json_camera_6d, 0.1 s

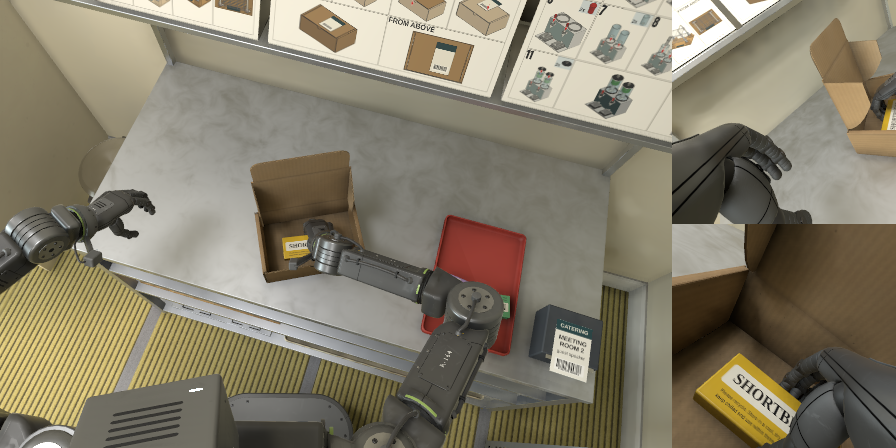R -61 47 1164, -15 41 90, -19 -91 38, 50, tips 12 4 105, 17 67 105, 3 67 105, -10 66 102, -23 65 92. L -380 -5 946, 21 31 93, -48 86 -19, 39, tips 13 -13 104, 18 -65 105, 3 -66 106, -11 -66 103, -23 -68 92. Base. Camera 1829, 2 -39 -92
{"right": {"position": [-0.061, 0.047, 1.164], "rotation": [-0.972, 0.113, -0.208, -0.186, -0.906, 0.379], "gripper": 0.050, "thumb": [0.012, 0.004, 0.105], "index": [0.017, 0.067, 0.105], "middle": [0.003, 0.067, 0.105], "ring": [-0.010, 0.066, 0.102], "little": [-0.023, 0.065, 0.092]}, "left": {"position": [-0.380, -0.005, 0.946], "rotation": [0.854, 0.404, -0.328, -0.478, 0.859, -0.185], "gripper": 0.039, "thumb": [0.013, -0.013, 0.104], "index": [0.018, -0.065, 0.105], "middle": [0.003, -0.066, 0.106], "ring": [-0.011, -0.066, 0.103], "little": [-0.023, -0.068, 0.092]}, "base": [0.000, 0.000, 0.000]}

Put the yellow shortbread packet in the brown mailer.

{"right": {"position": [-0.061, 0.047, 1.164], "rotation": [-0.972, 0.113, -0.207, -0.186, -0.906, 0.379], "gripper": 0.035, "thumb": [0.012, 0.019, 0.104], "index": [0.017, 0.059, 0.104], "middle": [0.003, 0.062, 0.105], "ring": [-0.010, 0.063, 0.102], "little": [-0.023, 0.063, 0.092]}, "left": {"position": [-0.380, -0.005, 0.946], "rotation": [0.854, 0.404, -0.328, -0.478, 0.859, -0.186], "gripper": 0.040, "thumb": [0.013, -0.013, 0.104], "index": [0.018, -0.065, 0.105], "middle": [0.003, -0.066, 0.105], "ring": [-0.011, -0.066, 0.102], "little": [-0.024, -0.068, 0.092]}, "base": [0.000, 0.000, 0.000]}
